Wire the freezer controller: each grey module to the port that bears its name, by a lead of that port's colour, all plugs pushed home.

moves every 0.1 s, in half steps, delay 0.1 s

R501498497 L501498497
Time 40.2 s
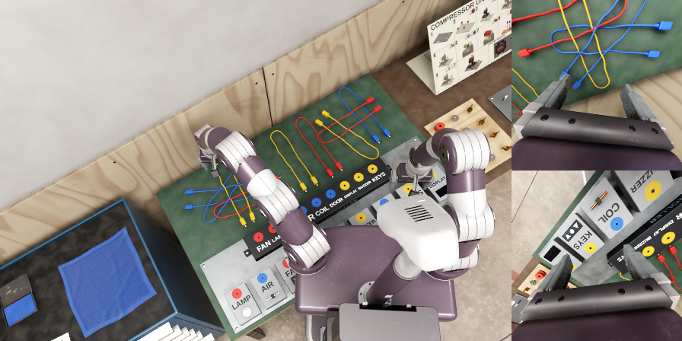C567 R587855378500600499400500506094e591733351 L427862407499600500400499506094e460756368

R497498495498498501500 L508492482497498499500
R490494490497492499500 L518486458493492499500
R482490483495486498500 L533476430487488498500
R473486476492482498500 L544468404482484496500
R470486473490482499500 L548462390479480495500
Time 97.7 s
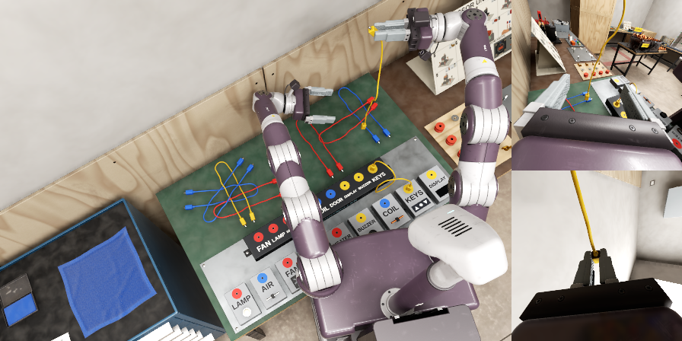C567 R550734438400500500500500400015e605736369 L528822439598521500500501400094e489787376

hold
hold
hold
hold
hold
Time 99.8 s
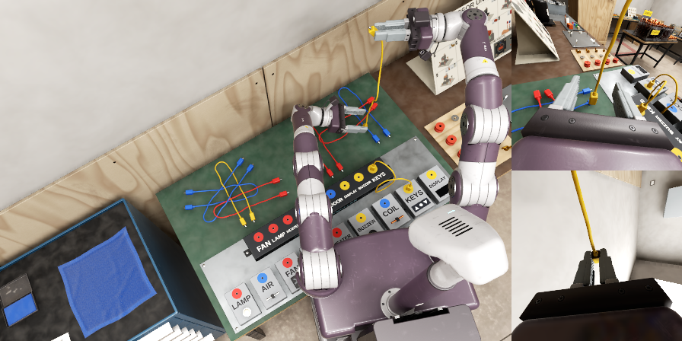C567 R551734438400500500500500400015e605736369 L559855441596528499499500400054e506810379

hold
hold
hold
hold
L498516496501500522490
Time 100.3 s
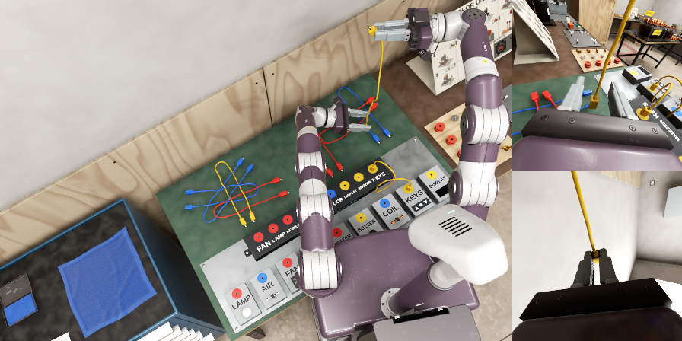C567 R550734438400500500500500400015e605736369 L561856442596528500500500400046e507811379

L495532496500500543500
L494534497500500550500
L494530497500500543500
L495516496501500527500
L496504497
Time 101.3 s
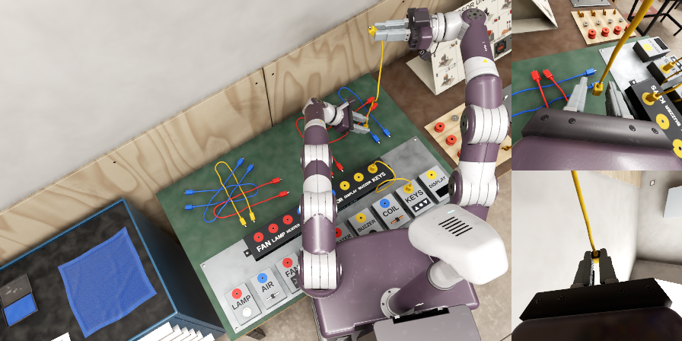C567 R551734438400500500500500400015e605736369 L560864442581559501500501400036e512799379

L504510491502500524500
L503508494502500520500
L500502496
hold
hold
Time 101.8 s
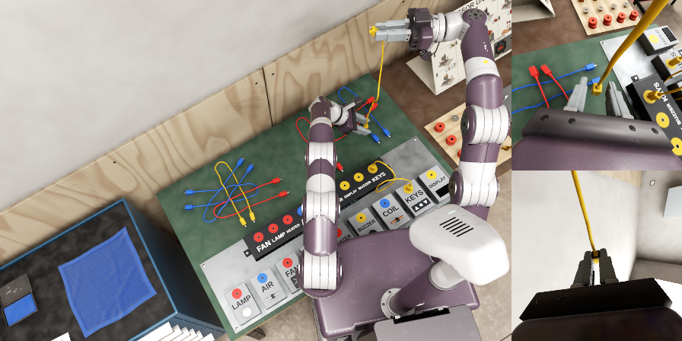C567 R551734438400500500500500400015e605736369 L561866441573568501500501400036e515795379

hold
hold
L500492496502500495500
L499490494501500490500
L497492495
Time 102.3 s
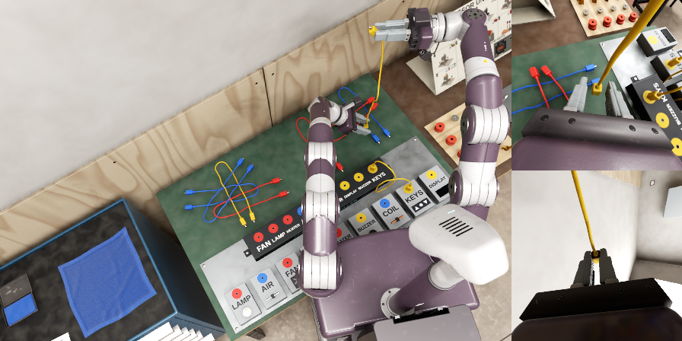C567 R551734438400500500500500400015e605736369 L561865441575566501500502400036e514795379

L498496496500500496500
hold
hold
hold
L498498496500500500464
hold
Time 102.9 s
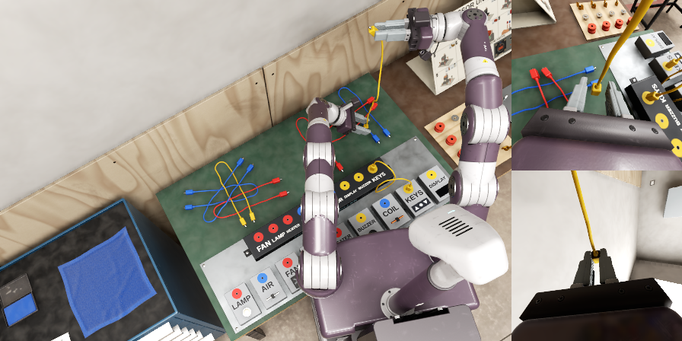C567 R551734438400500500500500400015e605736369 L561865441577564501500502400036e513795379

hold
hold
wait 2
R502498495 L500482496
R507502492504498498500 L500464496
R531514481512498493500 L500448496502498499500
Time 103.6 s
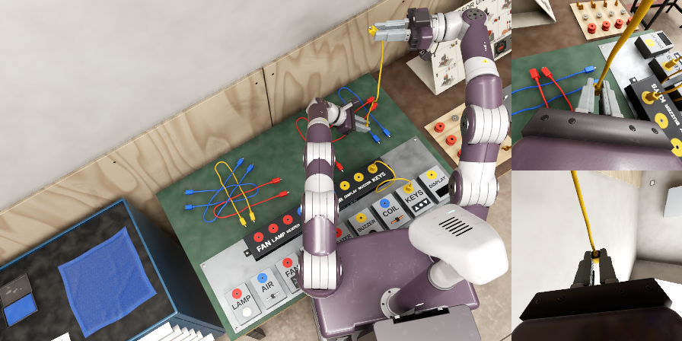C567 R551734438400500500500500400015e606736369 L561864441577564501500502400015e513794379

R560528468523500488500 L500440496504498498500
R584540454532500483500 L500436496506496494500
R599550447539500479500 L502436495508494493500
R605554446540500478500 L502440495508492493500
R605554446540500476500 L502446492508492493500
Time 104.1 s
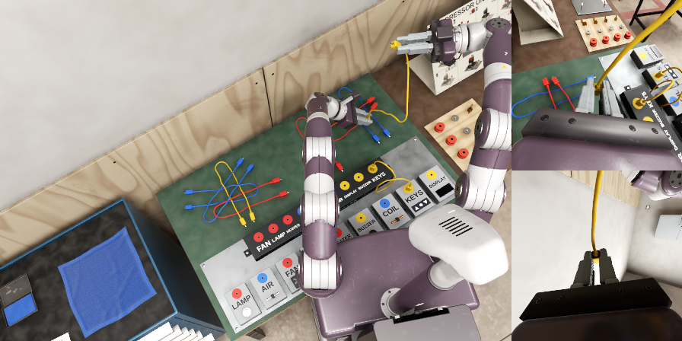C567 R570744429401512503501526403015e614730359 L561848440579561508505507400015e513777375

R602554445540500476500 L507452487506494494500
R601554443540502476500 L511458483504494495500
R603554442537502476500 L514466476505494497500
R604554440537502476500 L518472470504494498500
R600554441535502477500 L523478463502496499500
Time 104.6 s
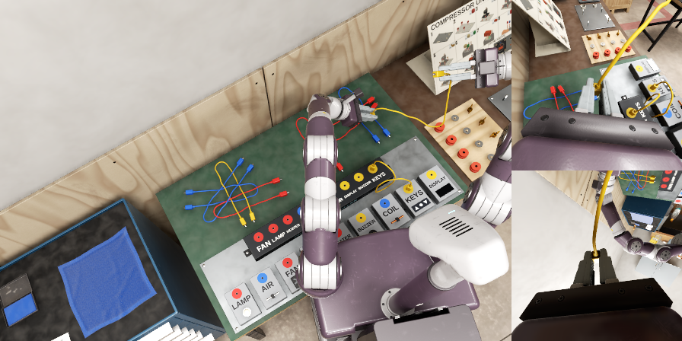C567 R595757416404527511506554416015e620727350 L563838437580558516511511401015e514767370

R599556440535504477500 L529484457501496502500
R599556440532506476500 L531492452
R598558438531508474500 L533496448499498503500
R596558437532508471500 L534498445e522470472
R596560437531510470500 L538500443498498501500e523470476
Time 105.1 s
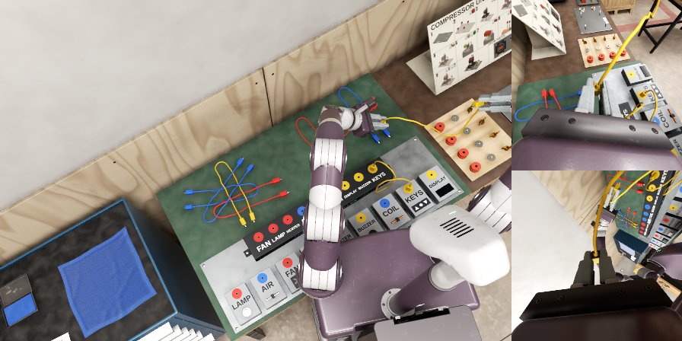C567 R625773399413541529516577438015e628726338 L573834425579558519515512402015e519756361

R594562438528512467500 L538502443
R588562439525512466500 L535502447497500499500
R566550451519508472500 L527502458
R544534467512506480500 L518502470
R521516484 L506500486
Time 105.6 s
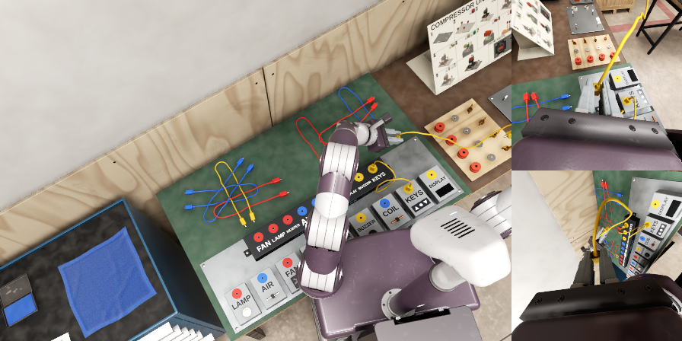C567 R645787386428552546530583454015e632726332 L581835413579559519516511402015e523752356

hold
R499498498501500497500 L497498499
hold
R498498496
hold
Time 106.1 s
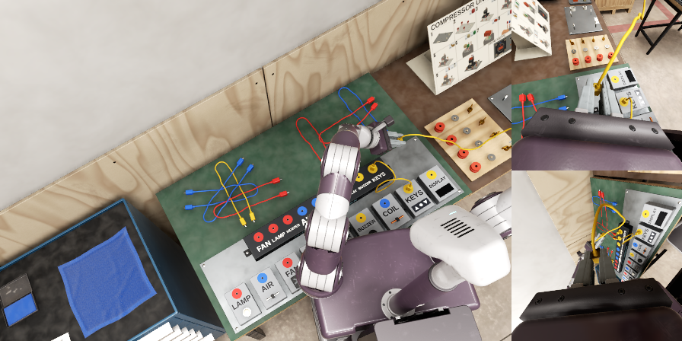C567 R648789384431554548534583455015e632726331 L582836411579559519516511402015e524751355

hold
R496498497
hold
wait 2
B500503504
B501514515
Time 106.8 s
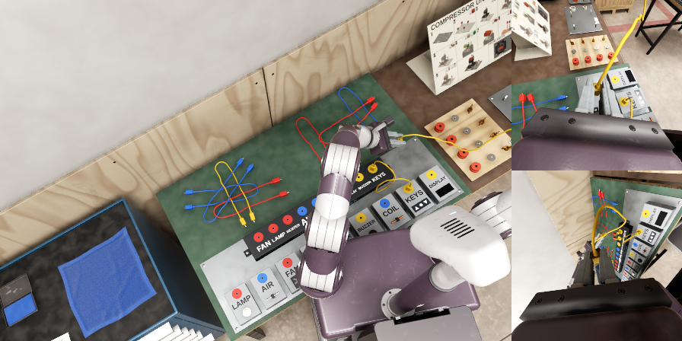C567 R648789384431554548534583455015e632726331 L582836411579559519516511402015e524751355

B501529530
L486496499499500498500 B501542544
B500553556
B500559562
B500562565
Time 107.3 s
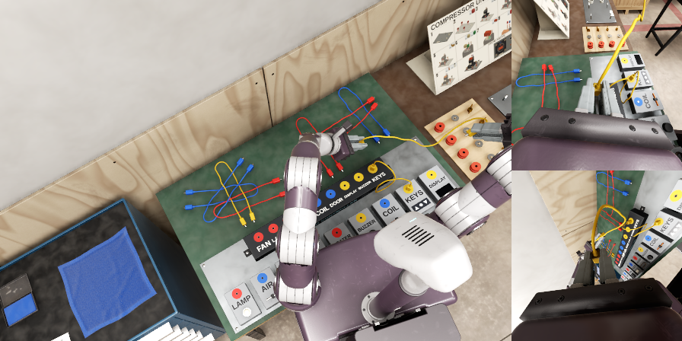C567 R614789393425554537540583461015e610725336 L545836410575559530530510405015e500751347

B501557562
B501550555
B500540543
B500526527
B500511512
